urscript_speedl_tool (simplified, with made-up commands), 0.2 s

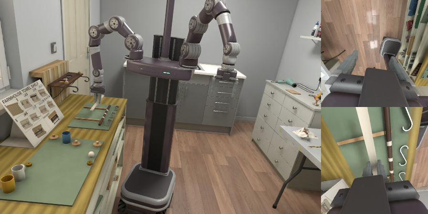R -408 637 1614, -1 100 0, 100 1 -2, 18. L 358 335 1133, 0 100 0, -97 0 25, 94. Base. Camera 739, 4 37 93, 99 -10 0

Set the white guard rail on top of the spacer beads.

right: speedl(in_tool([0.115, -0.160, -0.157, -0.03, -0.01, 0.08]), a=5)
right: rq_move(254)
left: speedl(in_tool([0.000, 0.000, 0.000, 0.00, 0.00, 0.00]), a=5)
left: rq_move(0)
set_base([0.000, 0.000, 0.00])
